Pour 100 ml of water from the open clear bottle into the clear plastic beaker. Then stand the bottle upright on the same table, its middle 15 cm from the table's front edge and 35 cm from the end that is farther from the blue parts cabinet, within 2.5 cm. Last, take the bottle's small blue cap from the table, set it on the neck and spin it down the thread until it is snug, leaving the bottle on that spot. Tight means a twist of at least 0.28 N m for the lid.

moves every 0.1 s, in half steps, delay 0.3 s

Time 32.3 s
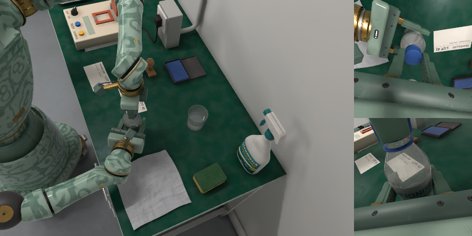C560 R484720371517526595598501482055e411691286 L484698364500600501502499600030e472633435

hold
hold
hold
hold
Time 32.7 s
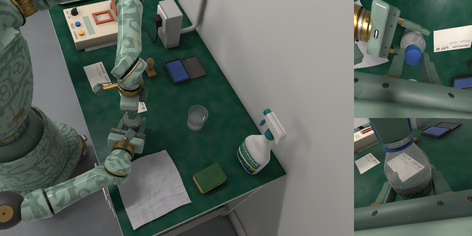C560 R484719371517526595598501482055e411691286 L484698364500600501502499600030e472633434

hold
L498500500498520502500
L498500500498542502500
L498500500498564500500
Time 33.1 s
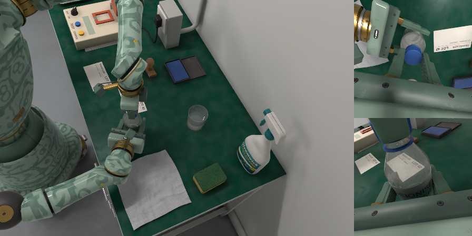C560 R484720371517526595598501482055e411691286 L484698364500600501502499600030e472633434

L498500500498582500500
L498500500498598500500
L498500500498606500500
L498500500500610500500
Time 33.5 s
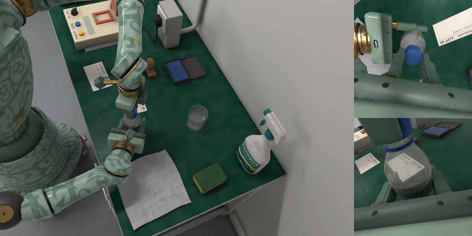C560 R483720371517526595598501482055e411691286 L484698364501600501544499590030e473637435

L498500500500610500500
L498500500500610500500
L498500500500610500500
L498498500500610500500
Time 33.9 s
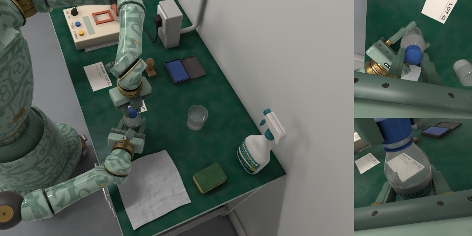C560 R484720371517526595598501482055e411691286 L484698364501600500591499541030e474643436

L498498500500610500500
L498498500498610500500e500542496
L498498500498610500500
L498498500500610500500
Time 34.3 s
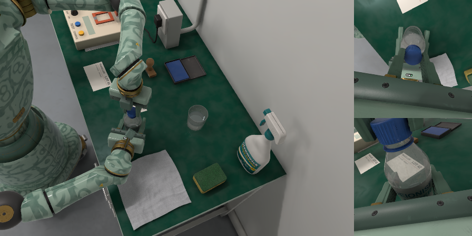C560 R484719371517526595598501482055e411691286 L484698364501600500593499463030e474650435

L498498500500610500500
L498498500498610500500
L498498500498610500500e495540490
L498498500498610500500
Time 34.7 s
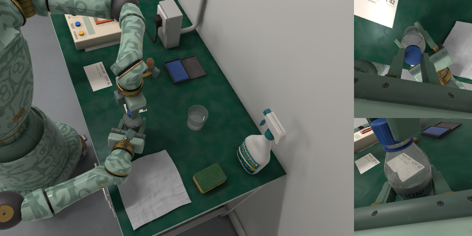C560 R484719371517526595598501482055e411691286 L484699364501600500537500407030e474658434

L498498500498610500500e495524492
L498498500498608498500e498506498
L498498500498610498500e500500500
L498498500498600500500e502498500
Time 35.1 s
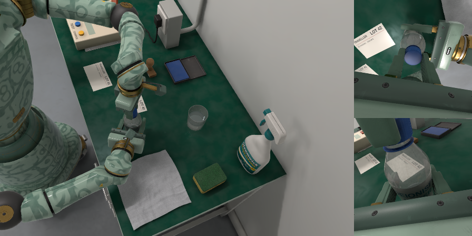C560 R484719371517526595598501482055e411691286 L484699364500600500459500409030e473665432

L498498500498590500500e500498500
L498498500498574500500
L498498500498558500500e500498500
L498498500500544500500
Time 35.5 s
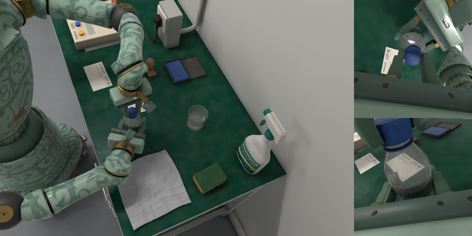C560 R484719371517526595598501482055e411691286 L484699364500600500408500462030e473666432

L498498500500534500500
L498498500498520502500
hold
hold
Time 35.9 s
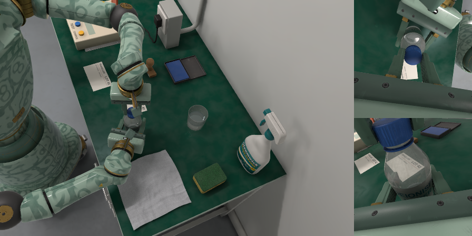C560 R484719371518526595598500482055e411691286 L484699364500600500400500500030e473666432

R500498500500500500500
hold
hold
hold
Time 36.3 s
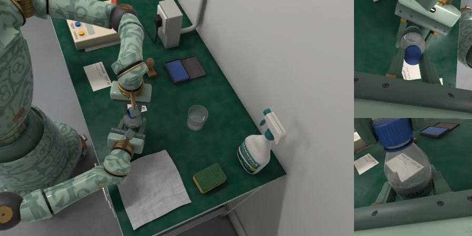C560 R484719371519526595598500480055e411691285 L485699365500600500400500505030e473667432

R498498500500498500533 L496498500500502500526
hold
R498498502 L498498500
hold
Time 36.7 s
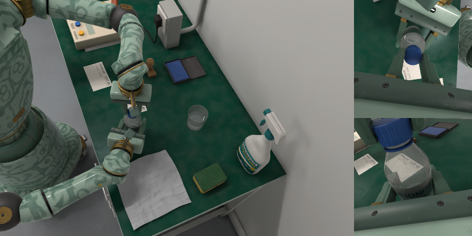C560 R484720371520526594598500479073e411691285 L484699364500600500400500506042e473667432

hold
hold
hold
hold
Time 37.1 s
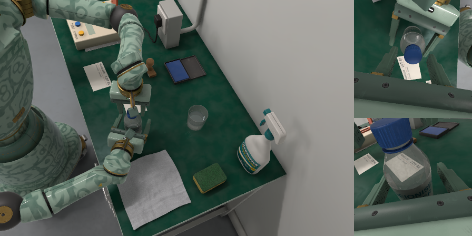C560 R484720371519526595598500480088e411691285 L484699364500600500400500506056e473667432

hold
R495498492500498500500 L498492500
R493496483500496500500 L498484500
R491490465 L498472500
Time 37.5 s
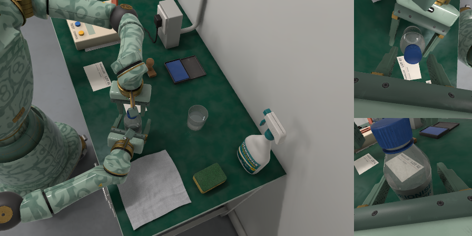C560 R484720371519526595598500480088e411691285 L484699364500600500400500506056e473667432

R490486451 L500460500e506458502
R487480437 L500450500e506444504
R485476429 L498444502
R487472433 L498446502
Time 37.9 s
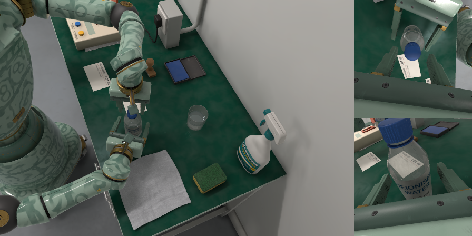C560 R482718364517526595598501482088e409690281 L484694364500600500400500506056e474661432

R489472441 L500454500
R491478459 L500468500
R494484472 L498478500
R497492488 Le500482502
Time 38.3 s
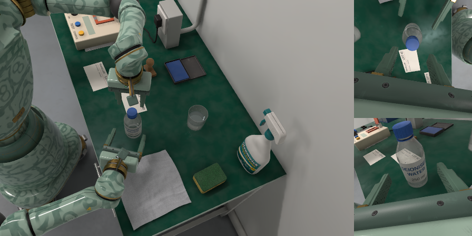C560 R480713352517526595598501482088e405687273 L484684364500600500400500506056e474653432

hold
hold
R498498500
hold
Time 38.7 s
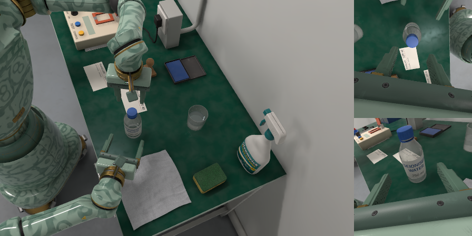C560 R479711347517526595598501482088e403685269 L484680364500600500400500506056e474648432

hold
hold
hold
hold
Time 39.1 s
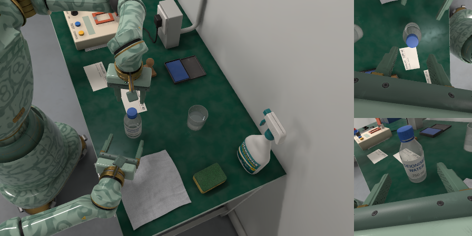C560 R479711346517526595598501482088e403685269 L484680364500600500400500506056e474648432

hold
hold
hold
hold
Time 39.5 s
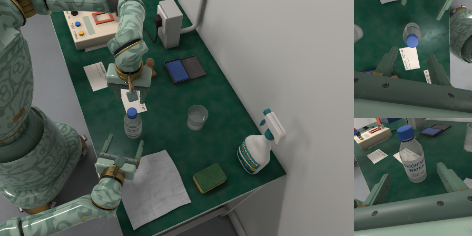C560 R479711346517526595598501482088e403685269 L484680364500600500400500506056e474648432

hold
hold
hold
hold
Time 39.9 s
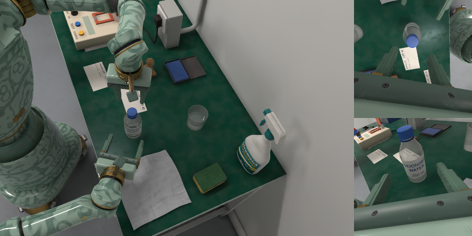C560 R479711346517526595598501482088e403685269 L484680364500600500400500506056e474648432

hold
hold
hold
hold
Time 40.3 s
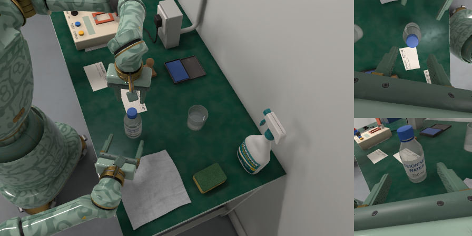C560 R479711347517526595598501482088e403685269 L484680364500600500400500506056e474648432

done
